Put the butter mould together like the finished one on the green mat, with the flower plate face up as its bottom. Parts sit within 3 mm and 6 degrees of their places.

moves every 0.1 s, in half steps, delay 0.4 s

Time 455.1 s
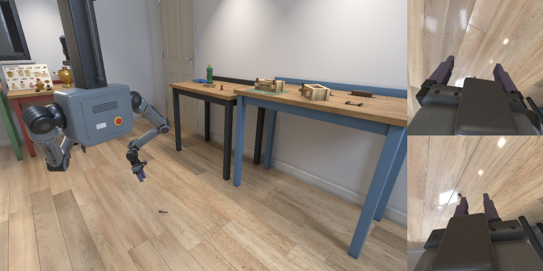C521 R383735605530595496514500599038e425631627 L270674600500600500559500581094e294645517

R564554445499500483500
R557558449498500485500
R546560458498500487500
R534562469500500492500
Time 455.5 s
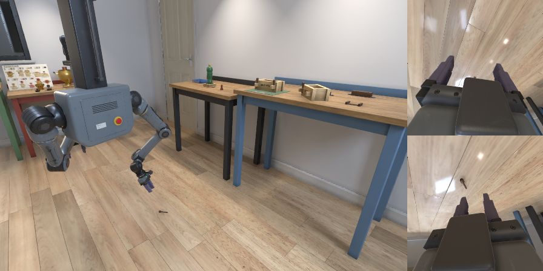C521 R402747588546589493513500599038e426637617 L270674600500600500558500581094e294645517

R520560481500500494500
R508554491
R500540500
R499524501
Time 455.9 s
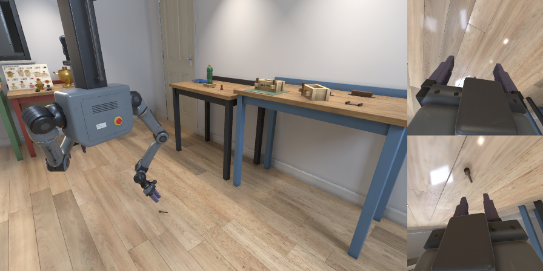C521 R415759577556582493513500599038e421643608 L270675600500600500559500581094e294645517

R500510503
hold
hold
hold
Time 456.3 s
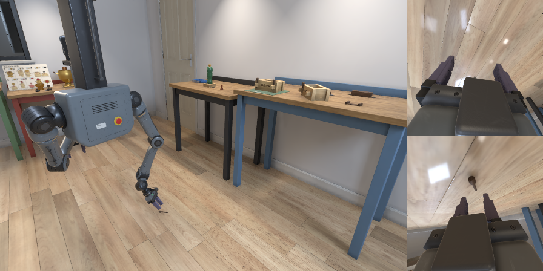C521 R418772574559581493513500599038e412649602 L270674600500600500559500581094e294645517

hold
hold
R499502499
hold
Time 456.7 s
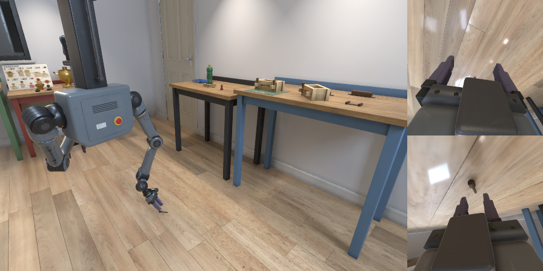C521 R418772574558581492513500599038e412649602 L270675600500600500559500581094e294645517

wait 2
R499512499500496500500
R497526497500494500500
R496530496500494500500
R496526496
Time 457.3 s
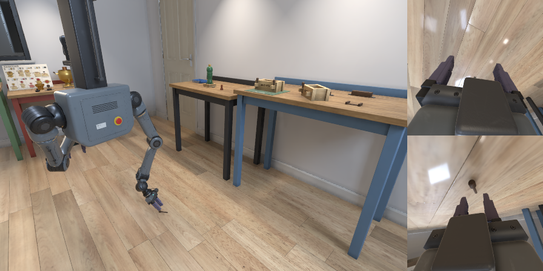C521 R418773574558581492513500599038e412649602 L270675600500600500559500581094e294645517

R499520499500498500500
R501514501
hold
R501502501
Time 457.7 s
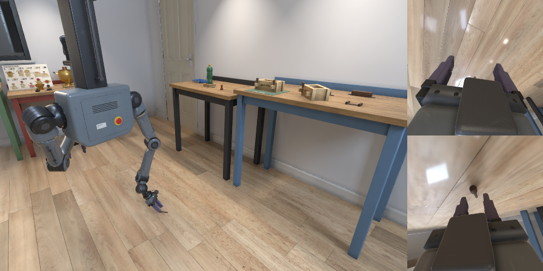C521 R417778573559581494509500600038e406652598 L270675600500600500559500581094e294645517

hold
R499500499
hold
hold
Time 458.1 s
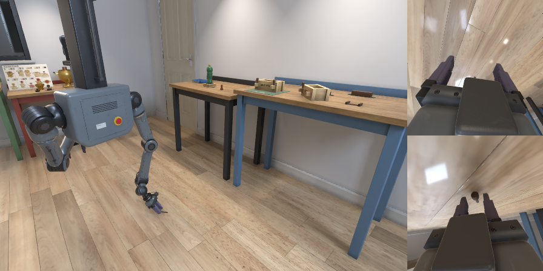C521 R418780573559581495509500600038e403652596 L270675600500600500559500581094e294645517

R500500500500500500462
hold
hold
R500500500
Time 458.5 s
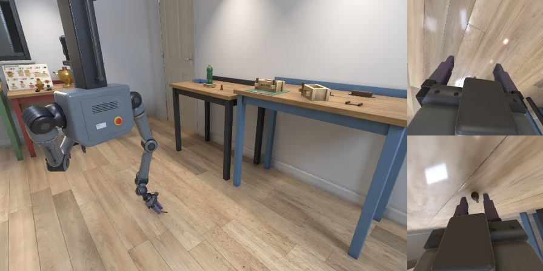C521 R417780573559581495509500600038e403652596 L270675600500600500559500581094e294645517

hold
hold
hold
hold
hold
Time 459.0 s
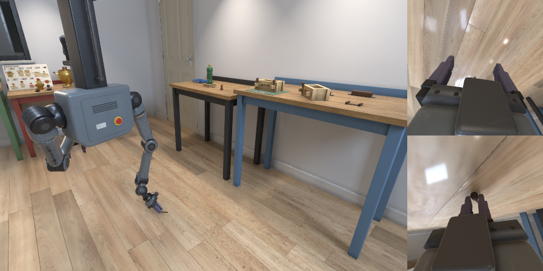C521 R417780573559581495509500600016e403652596 L270675600500600500559500581094e294645517

hold
R500486500
R500468500
R500444503
R498424509500502503500e560468550
R485416522500508508500
R472418537501514511500
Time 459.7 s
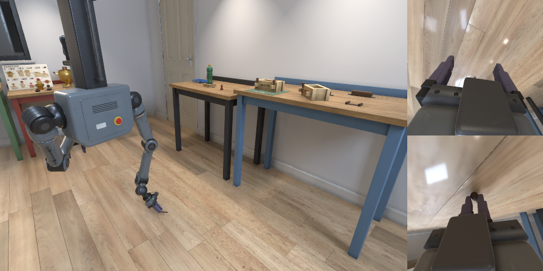C521 R417779573559581495509500600016e405652597 L270675600500600500559500581094e294645517

R456424552502520515500
R446428562504524520500
R438434571504526522500
R432440578507528525500
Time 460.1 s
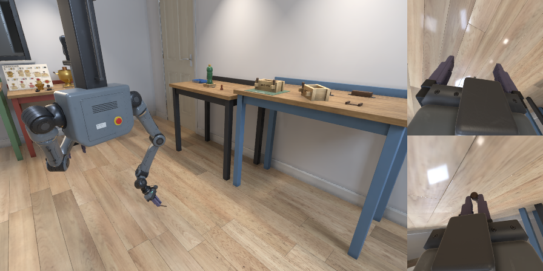C521 R415762576554584493513500599016e422642610 L270675600500600500559500581094e295645517

R429444584508532527500
R428444586510532528500
R428442586511530526500
R428442586513530525500
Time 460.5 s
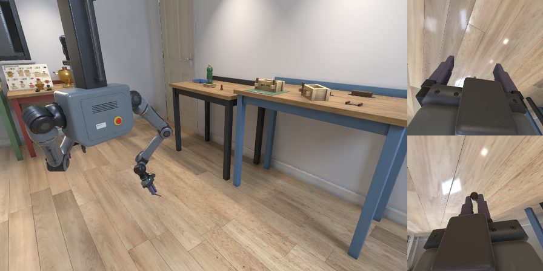C521 R405748588541590488528500596016e429634619 L270675600500600500559500581094e295645517

R428442586515532525500
R429442587517532523500
R428442588518530522500
R429440590519530520500e499462531
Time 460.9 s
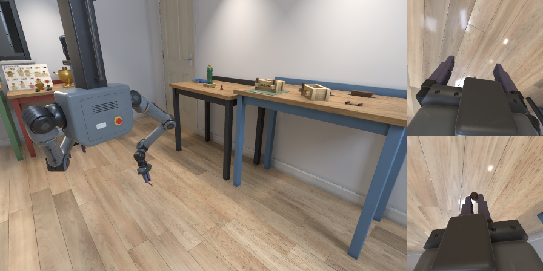C521 R389735607519597488550501587016e435621629 L270675600500600500559500581094e295645517

R431440591522530520500
R431440591522530520500
R432438590522530517500
R432438590523530516500
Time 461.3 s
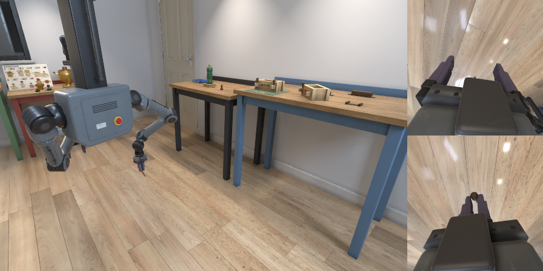C521 R373722627500600498569501573016e437611636 L270675600500600500559500581094e295645517

R434438591525530514500
R436438591526530513500
R435438592527532511500
R435438592527532509500
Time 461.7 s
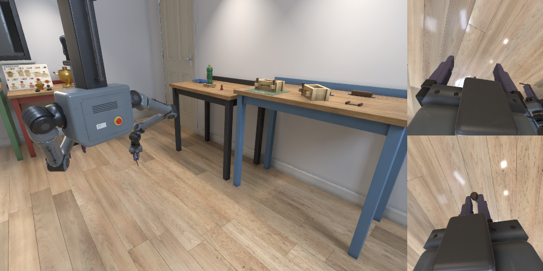C521 R358708647487598516584502555016e436606641 L270675600500600500559500581094e294645517

R436436591527530509500
R438436589529528507500
R442438588529528504500
R444440582527528503500e420530511
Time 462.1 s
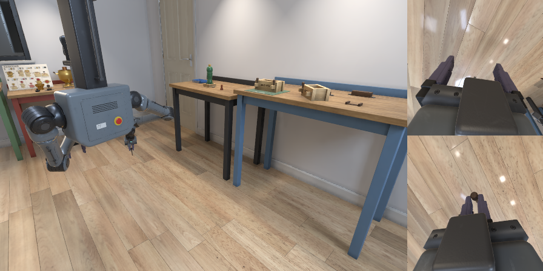C521 R344694668484591539594502534016e430612642 L270675600500600500559500581094e294645517

R451448572523526502500e427514515
R460456561520520499500
R471468544515514498500
R482476532511510499500
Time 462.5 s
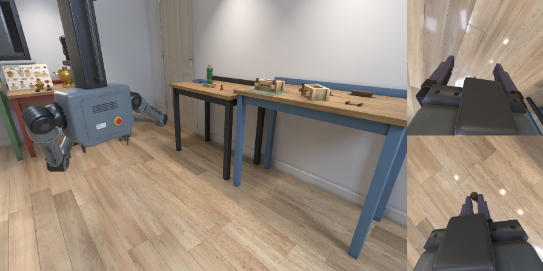C521 R330680688491580559599502512016e415623642 L270675600500600500559500581094e294645517

R487482523508508500500
R488486519507508501500
R492492512
hold
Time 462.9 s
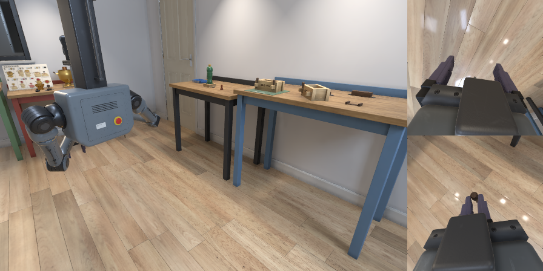C521 R321670702502570571600501496016e401624645 L270674600500600500558500581094e294645517

hold
hold
hold
hold
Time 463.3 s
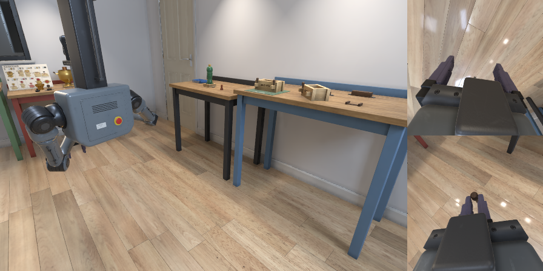C521 R318667706506566575600502491016e397623647 L270675600500600500559500581094e295645517

R500498500 L499498501
R500492500e496492502 L499492501e500492500
R500484500e496482502 L500484500e500484500
R499474501e499474501 L500476500e500474500
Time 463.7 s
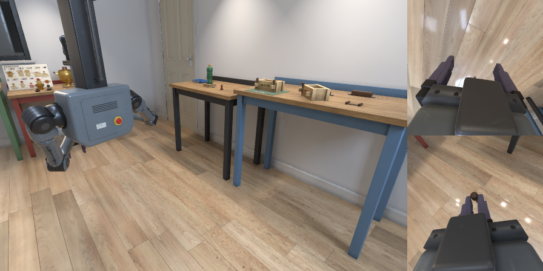C521 R318667706505566575600502491016e398623647 L270675600500600500559500581094e295645517

R500468500e500466500 L500468500e501466499
R500460500e500460500 L500460500e500460500
R500454500e500462497 L500454500e499458501
R500448500e498468493 L500448500e496458502
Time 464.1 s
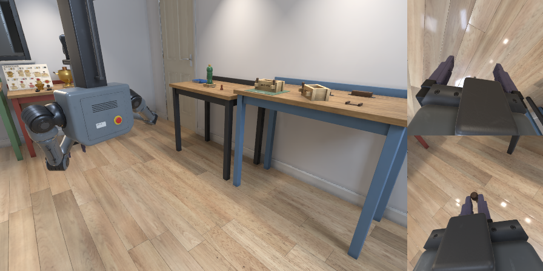C521 R318665706505566575600502491016e397621648 L270673600500600500558500581094e294643518

R499454499e498466496 L500452500e499458501
R499460499e500460500 L500460500e500460500
R500462500e500458503 L500462500e500460500
R501460501e500460500 L500460500e500460500
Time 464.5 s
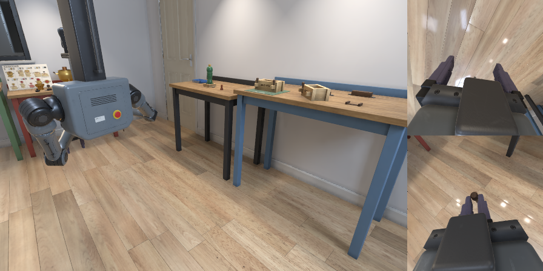C521 R318654706505566574600502491016e397611647 L270662600500600500559500581094e294632518

R501462501e500460500 L500462500e500460500
R500460500e500460500 L500462500e500460500
R500460500e500458500 L500462500e500460500
R499460499e500460500 L500458500e500460500
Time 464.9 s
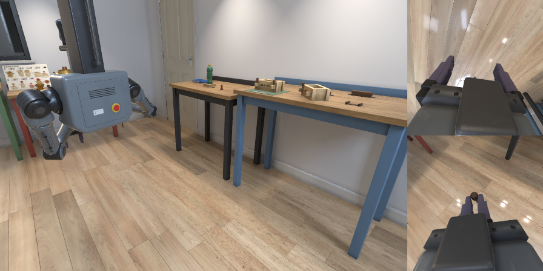C521 R318645706505566575600502491016e397602647 L270653600500600500559500581094e294623518

R500460500e500460500 L500460500e500460500
R500458500e500460500 L500460500e500460500
R500460500e500458500 L500460500e500460500
R500460500e500460500 L500458500e500460500
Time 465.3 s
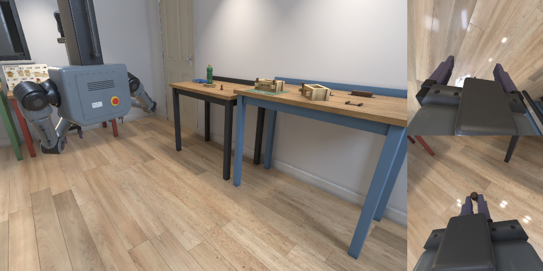C521 R318637706505566575600502491016e397596647 L270645600500600500559500581094e294616518

R500460500e500460500 L500462500e500460500
R500460500e500460500 L500460500e500460500
R500462500e500458500 L500462500e500460500
R500462500e500458500 L500462500e501460501
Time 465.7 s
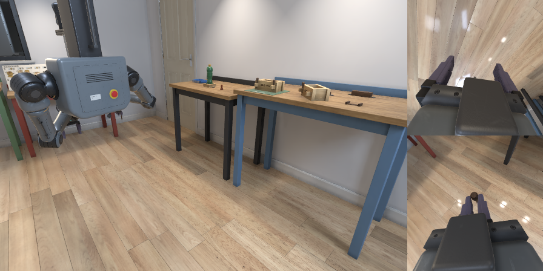C521 R318628706505566575600502491016e397587647 L270636600500600500559500581094e294607518

R500460500e500458500 L500460500e501460501
R500458500e500460500 L500458500e500460500
R500460500e500460500 L500460500e500460500
R500462500e500460500 L500460500e500460500
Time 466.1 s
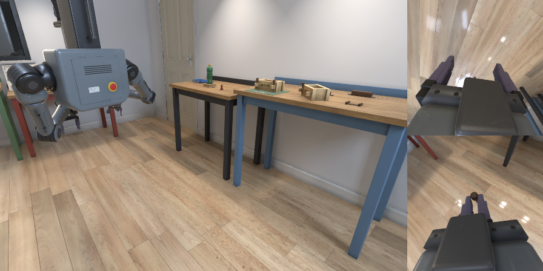C521 R318618706505566575600502491016e397575647 L270626600500600500559500581094e294596518

R500460500e500460500 L500460500e500460500
R500460500e500458500 L500460500e500460500
R500460500e500460500 L499462501e500460500
R500462500e501458501 L500464500e501460499
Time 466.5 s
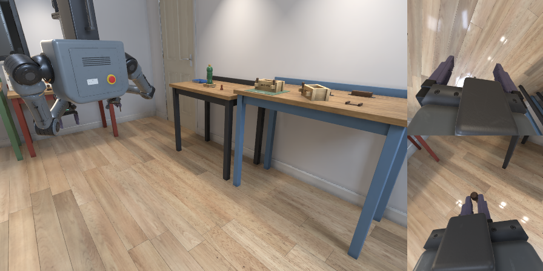C521 R318609706505566575600502491016e397566647 L270617600500600500559500581094e294587518

R500470500e502452504 L500470500e504462498
R500480500e500460506 L500478500e504470498
R500486500e500480503 L500486500e500484500
Re501496499
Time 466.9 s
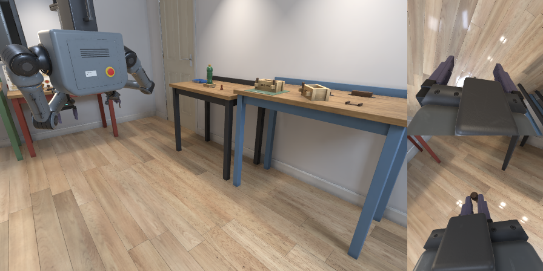C521 R318600706505566575600502491016e397557647 L270608600500600500559500581094e294578518

hold
hold
hold
hold
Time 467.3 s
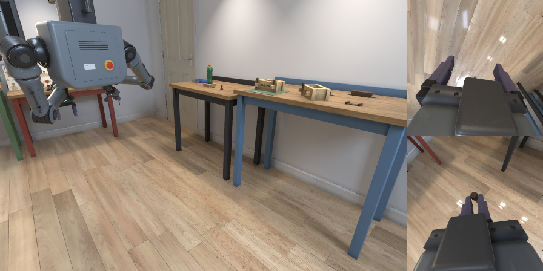C521 R318596706505566575600502491016e397552648 L270604600500600500558500581094e295574518

R500498500 L500496500
R500492500e500492500 L500490500e500492500
R500482500e500482500 L500482500e500482500
R500472500e500472500 L500474500e500474500
R500466500e500466500 L500468500e500466500
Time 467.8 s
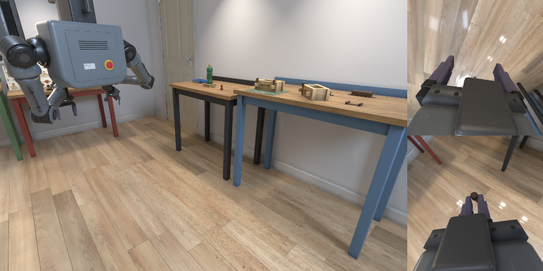C521 R318596706505566575600502491016e397552647 L270604600500600500558500581094e295574518

R500460500e500462500 L500460500e500460500
R500452500e498464496 L500452500e499458501
R500448500e497466494 L500446500e497458503
R500454500e499464499 L500454500e499458501
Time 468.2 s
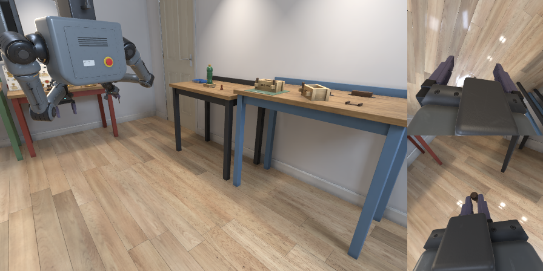C521 R318591706505566575600502491016e397548647 L270599600500600500558500581094e294570518

R500460500e500460500 L500460500e500460500
R500462500e500460500 L500462500e500460500
R500460500e500460500 L500460500e500460500
R499458501e500460500 L500458500e500460500
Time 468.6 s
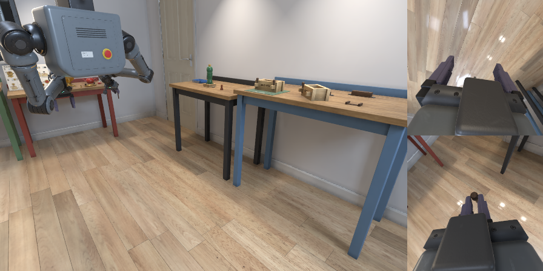C521 R318581706505567574600502491016e397540647 L270588600500600500559500581094e294561518

R500460500e500460500 L500460500e500460500
R500462500e500460500 L500464500e500460500
R500460500e500460500 L500460500e500460500
R500460500e500460500 L500460500e500460500
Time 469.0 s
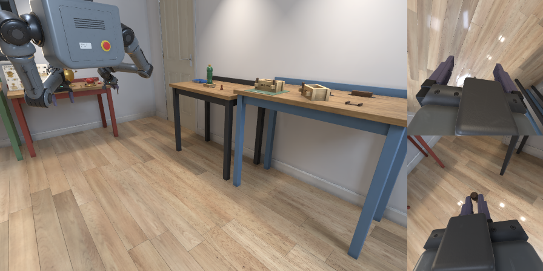C521 R318572706505566575600502491016e397531647 L270579600500600500559500581094e294552518

R500458500e500460500 L500458500e500460500
R500460500e500460500 L500460500e500460500
R500462500e500458500 L500462500e500460500
R500460500e500458500 L500460500e500460500
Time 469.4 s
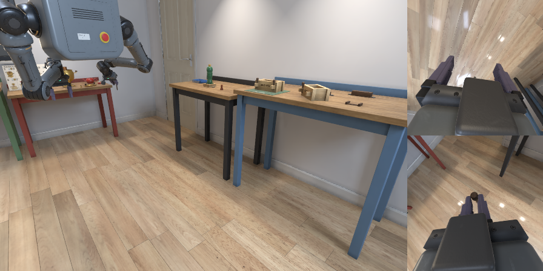C521 R318563706505566575600502491016e397522647 L270570600500600500559500581094e294543518

R500458500e500460500 L500458500e500460500
R500460500e500460500 L500462500e500460500
R500462500e500458500 L500462500e500460500
R500458500e500460500 L500458500e500460500
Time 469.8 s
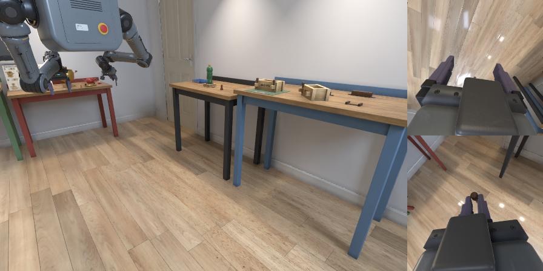C521 R318554706505566575600502491016e397513647 L270562600500600500559500581094e294534518

R500458500e500460500 L500458500e500460500
R500460500e500460500 L500460500e500460500
R500462500e500460500 L500462500e500460500
R500460500e500460500 L500460500e500460500
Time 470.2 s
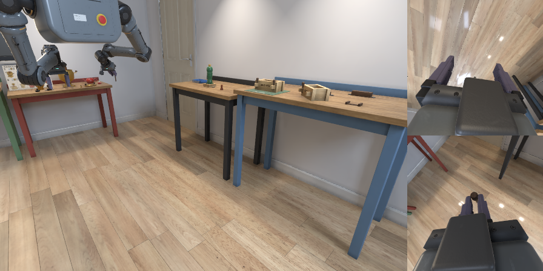C521 R318545706505566575600502491016e397504647 L270553600500600500559500581094e294525518

R500460500e500460500 L500460500e500460500
R500460500e500458500 L499460501e500460500
R500466500e502456504 L500466500e503460500
R500474500e502452507 L500474500e504462498
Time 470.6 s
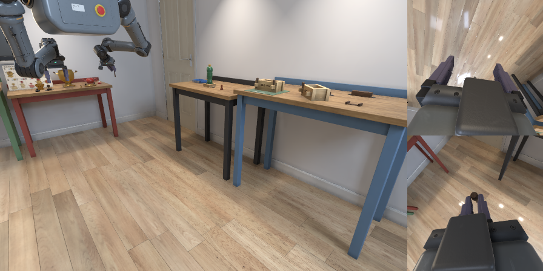C521 R318536706505566575600502491016e397495647 L270544600500600500559500581094e294516518

R500482500e502468504 L500484500e501476499
Re500488500 L500492500e500490500
hold
hold
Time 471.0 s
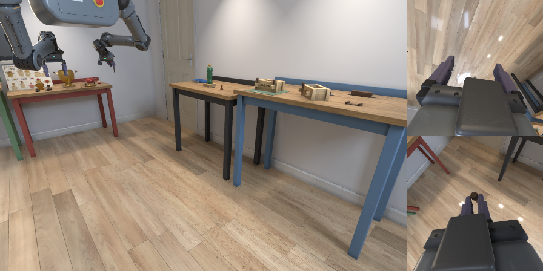C521 R318528706505566575600502491016e397486647 L270535600500600500559500581094e294507518

hold
hold
L500498500
B500499498
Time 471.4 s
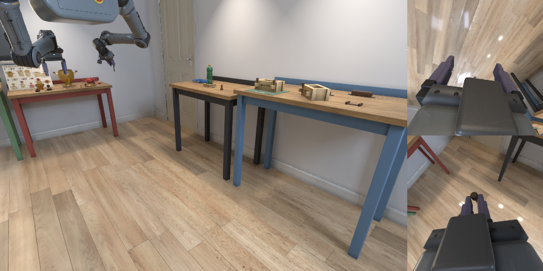C521 R318526706505566575600502491016e397482648 L270534600500600500558500581094e295504517

B499497493
R501498501 B498494487
B497490480
B497486473
B497483466
B496481460
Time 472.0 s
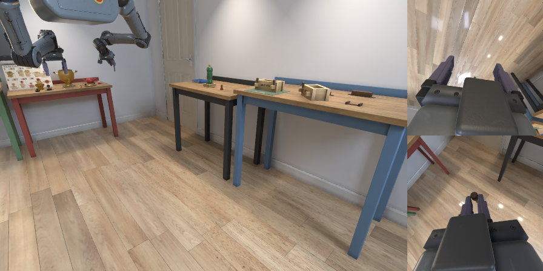C521 R320526706506566574599502490016e399482648 L271534601500600500559500581094e295504518

B495478454
B494475449
B494473444
B493471439
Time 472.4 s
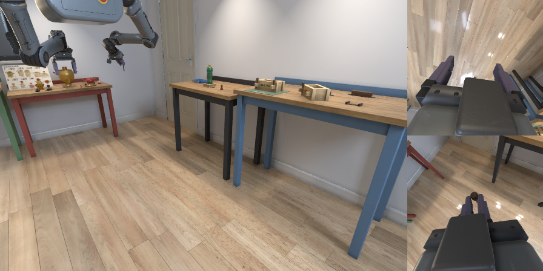C521 R339526713512566574598502482016e413482648 L282534612500600500566500576094e299504527

B492469435
B492467431
B492465427
B491463424
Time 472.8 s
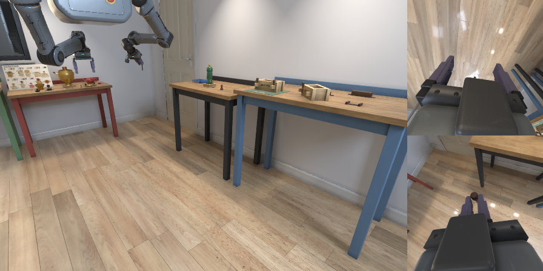C521 R377526721523566571594502467016e440482645 L305534630500600500577500564094e309504544

B490462421
B490462419
B490461419
B490461418
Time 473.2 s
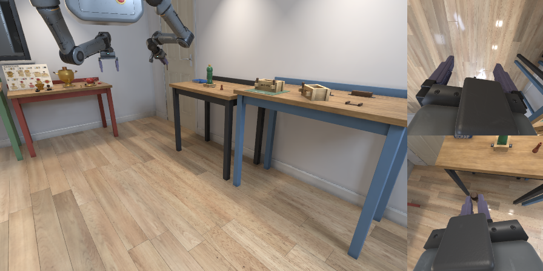C521 R430526722538567564585502448016e475482634 L340534648500600500588500547094e325504564

B490461418
B490461418
B491461419
B491462421
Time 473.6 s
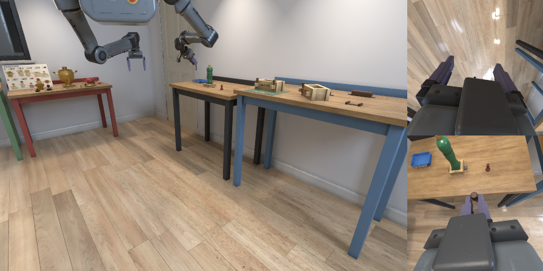C521 R491526709552567553570502428016e513482613 L385534660500600500597500523094e350504581

B491463422
B491464424
R499502499499500499500 B491465428
B492467432
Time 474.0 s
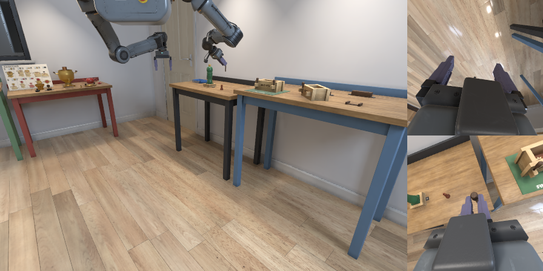C521 R548526680564567538549502413016e544482582 L433534660500600500600500498094e379504593

B493469436
B493471440
R500500500 B494473444
L499500499 B495476450
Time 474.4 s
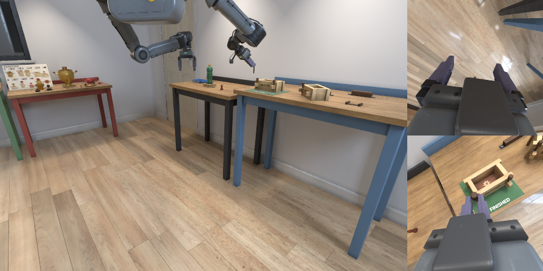C521 R592526642572566522528502404016e566482547 L476534649500600500597500475094e408504596

B496479456
B496482462
B496484467
B497487474
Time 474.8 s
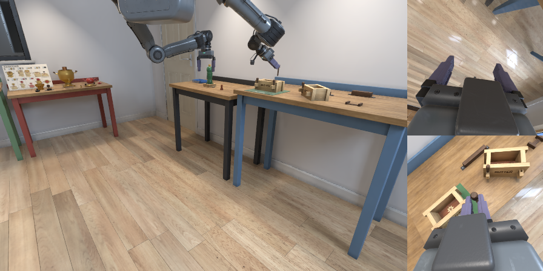C521 R620526604574566508509502400016e577482516 L508534633500600500590500457094e431504594

B499490481
B499494487
hold
hold
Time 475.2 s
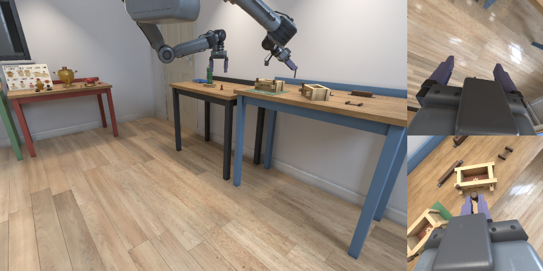C521 R636526575575566498496502400016e581482492 L527534618500600500584500445094e447504590

hold
hold
hold
hold
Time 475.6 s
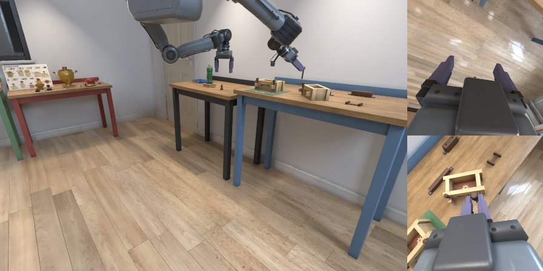C521 R639526567575566495492502400016e581482488 L532534614500600500582500443094e450504589

hold
R508508497
R520518493
R531528490
